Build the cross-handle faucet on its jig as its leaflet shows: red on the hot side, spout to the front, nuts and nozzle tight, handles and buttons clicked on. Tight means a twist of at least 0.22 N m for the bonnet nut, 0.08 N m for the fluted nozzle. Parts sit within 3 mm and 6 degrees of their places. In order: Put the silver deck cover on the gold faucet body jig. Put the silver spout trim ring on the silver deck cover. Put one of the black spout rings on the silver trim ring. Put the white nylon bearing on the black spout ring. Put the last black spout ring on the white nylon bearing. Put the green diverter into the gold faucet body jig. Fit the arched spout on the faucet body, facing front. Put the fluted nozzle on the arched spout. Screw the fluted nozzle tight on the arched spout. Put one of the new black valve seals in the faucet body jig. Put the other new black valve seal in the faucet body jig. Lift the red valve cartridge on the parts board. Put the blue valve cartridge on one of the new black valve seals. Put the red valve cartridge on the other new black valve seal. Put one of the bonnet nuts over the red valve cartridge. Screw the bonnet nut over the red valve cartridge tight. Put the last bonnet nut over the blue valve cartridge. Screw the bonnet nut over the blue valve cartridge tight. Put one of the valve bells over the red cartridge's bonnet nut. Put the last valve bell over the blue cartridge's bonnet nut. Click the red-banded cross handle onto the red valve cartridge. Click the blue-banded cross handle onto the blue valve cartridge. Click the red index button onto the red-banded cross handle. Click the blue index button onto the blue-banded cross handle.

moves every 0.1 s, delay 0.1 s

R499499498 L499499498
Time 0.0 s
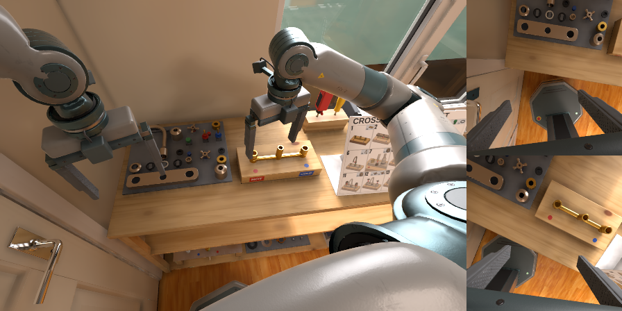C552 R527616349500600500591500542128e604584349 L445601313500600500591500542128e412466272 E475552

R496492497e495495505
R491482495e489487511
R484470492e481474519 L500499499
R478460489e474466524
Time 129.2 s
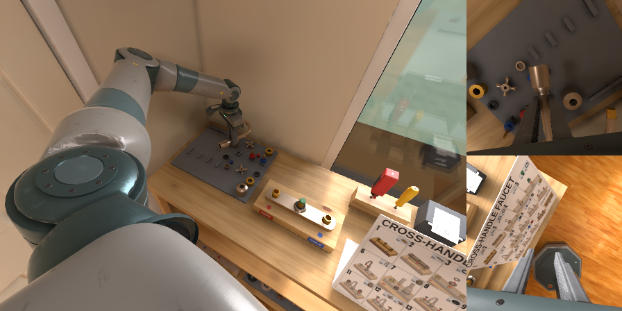C548 R622603250500600500478500402040e648536168 L503674429507600503455501589017e438565382 E547548

L527490474502525496500
L528490473502525495500
L530488472501525494500
L532487469501524491500
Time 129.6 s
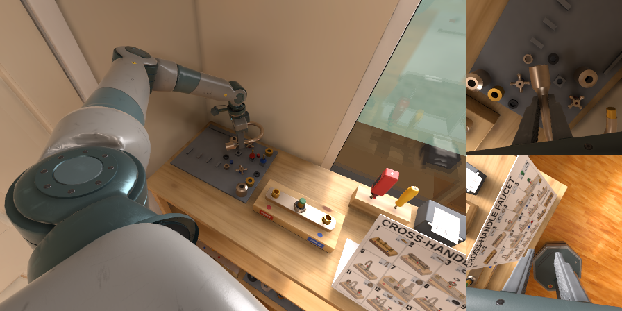C548 R622603250500600500478500402040e647536168 L511672421512599502482500598017e438564382 E547548

L534485465500523487500
L535484461499520484500
L536483459497518481500
L536481458496515479500e487502496
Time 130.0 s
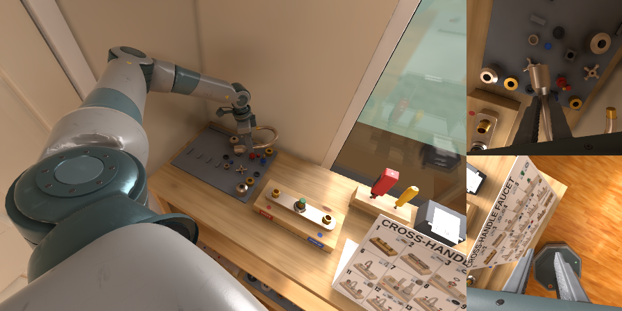C548 R622603250500600500478500402040e647536168 L522668411525597497506501600017e435564382 E547548

L536481457495514478500e488503496
L536480456494513477500
L535480456494513477500
L535479457494513477500
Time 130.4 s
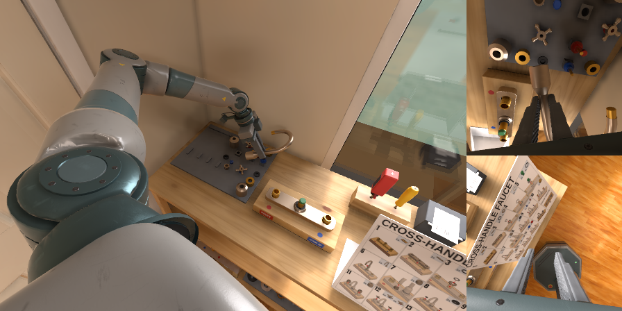C548 R622603250500600500478500402040e647536168 L533663398544589487523503597017e431565380 E547548

L535479456494513477500
L534480457494512476500
L533481457494510476500
L530484459493508475500
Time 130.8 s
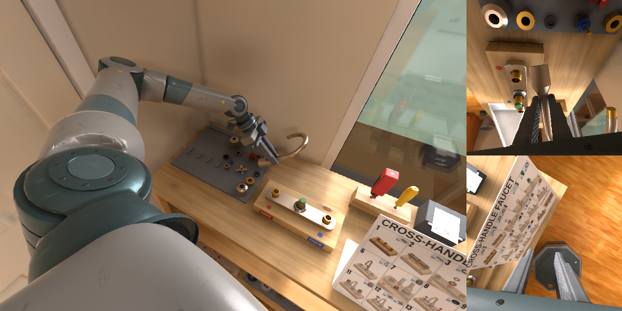C548 R622603250500600500478500402040e647536168 L544657384562574474537502593017e429569379 E547548

L526486460492506475500
L522489463490503475500
L520491466490501475500
L517493468489500475500
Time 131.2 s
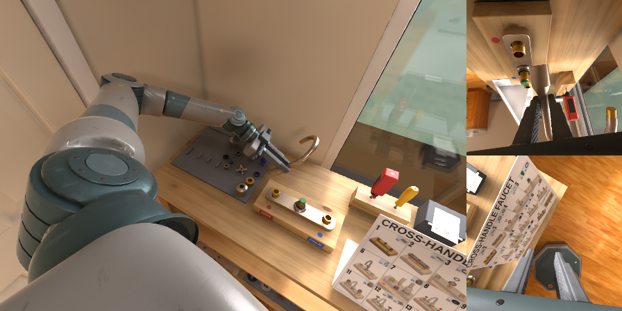C548 R622603250500600500478500402040e647536168 L552653372576553463543500590017e427578376 E547548

L516494469489499475500
L515494469489499475500
L515494470489498475500e503555473
L517495469490498476500
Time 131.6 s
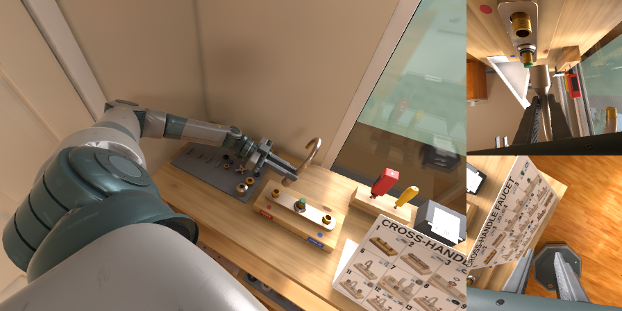C548 R622603250500600500478500402040e648536168 L557651362587527459543500590017e425593370 E547548

L519498469490498478500
L521503472493499484500
L522506477495499490500
L517505485
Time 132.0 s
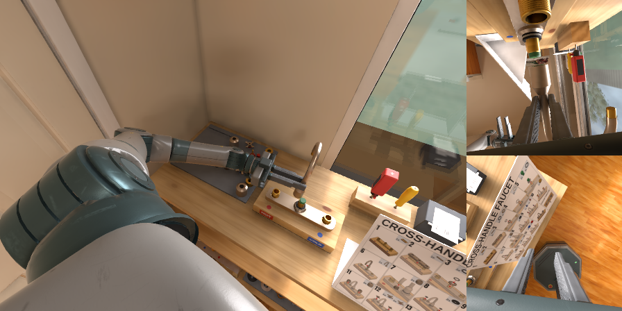C548 R622603250500600500478500402040e648536168 L563651354591503459541500591017e428610361 E547548

hold
hold
hold
hold
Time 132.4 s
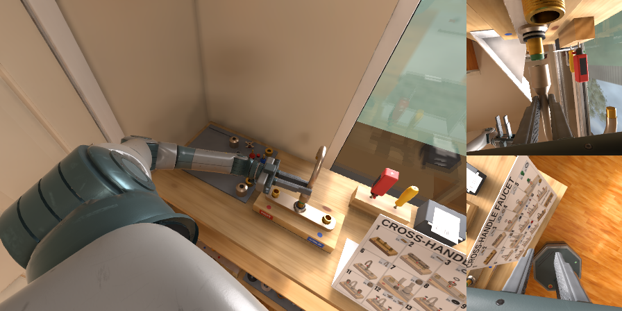C548 R622603250500600500478500402040e647536168 L567653351591500459541500591017e431615358 E547548

L499499499
hold
hold
L498500499
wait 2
L499499500500500499500
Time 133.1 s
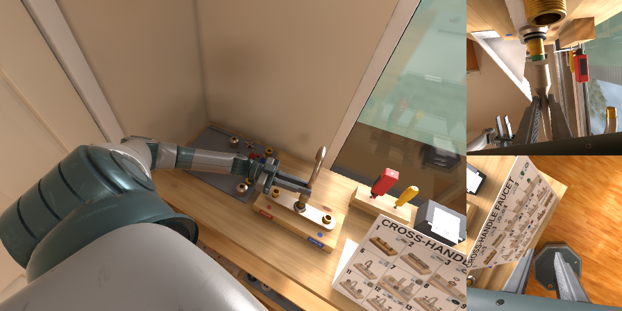C548 R622603250500600500478500402040e647536168 L566653351591500459541500591017e431615358 E547548

hold
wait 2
L500499498
L500501498501499500500
L500506499
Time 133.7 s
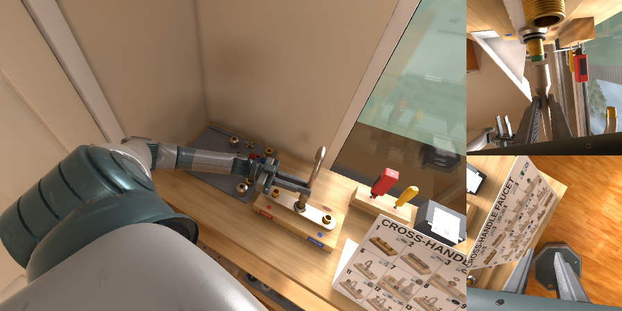C548 R622603250500600500478500402040e647536168 L566653351591500459541500591017e431616358 E547548

L500511499
L500510499
hold
hold
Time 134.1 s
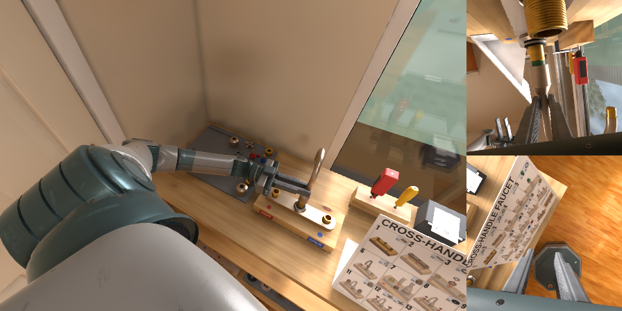C548 R622603250500600500478500402040e647536168 L567656351592500460540500592017e432617357 E547548

hold
L499499499
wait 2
L499502499
L499506499
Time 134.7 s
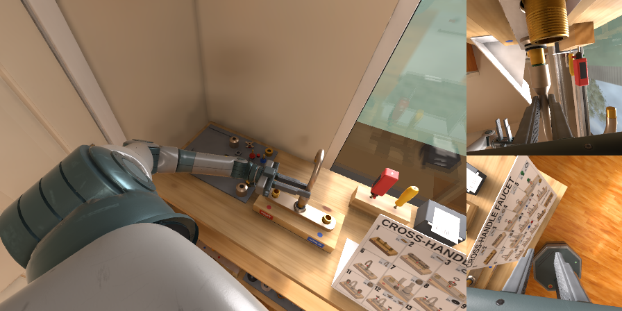C548 R622603250500600500478500402040e647536168 L567657351592500460540500592017e432618357 E547548

L500512499
L500515499
L500516499
L500510499
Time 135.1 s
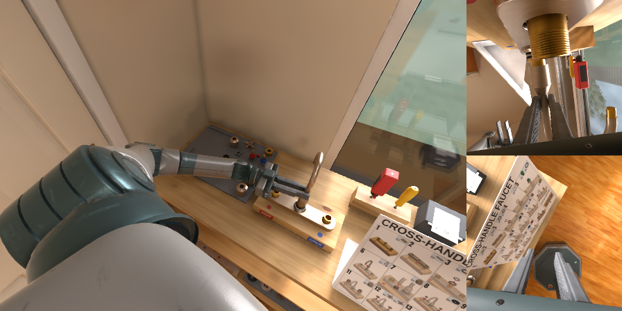C548 R622603250500600500478500402040e648536168 L567660351592500460540500592017e433619356 E547548

hold
hold
hold
hold
L500499499500500500523
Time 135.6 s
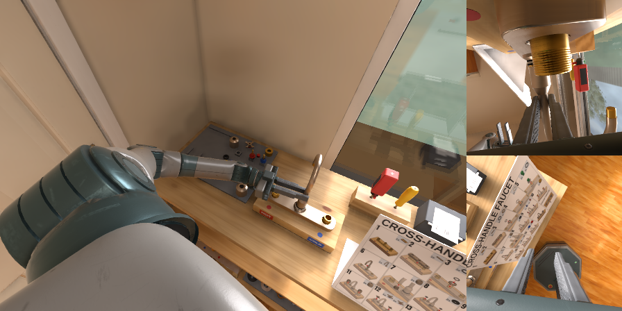C548 R622603250500600500478500402040e648536168 L567662351592500460540500592017e434621355 E547548

hold
L500498499
hold
L493497502
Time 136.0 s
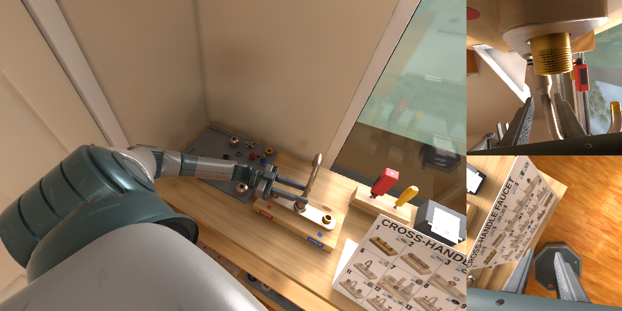C548 R622603250500600500478500402040e647536169 L567662351592500460540500592040e434621355 E547548

L483494506
L475493510
L472492511
L477493509
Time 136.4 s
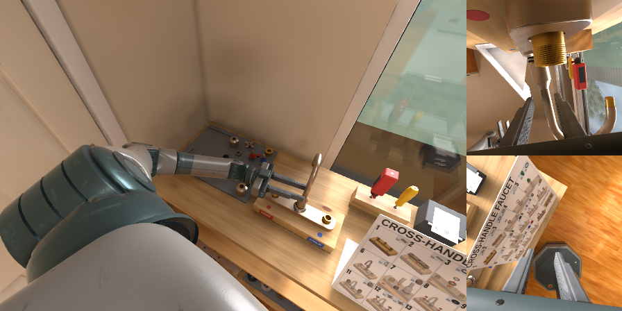C548 R622603250500600500478500402040e647536169 L562661353592501460540500592040e431619355 E547548

L485495505
L493497502
hold
hold
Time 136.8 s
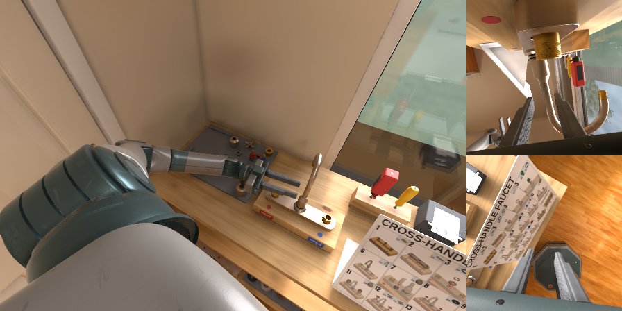C548 R622603250500600500478500402040e648536169 L558660355592500460540500592040e427616355 E547548

hold
L498498496505505501500e505491510
L497497493510509503500
L496496492515513505500
L496496491518515507500
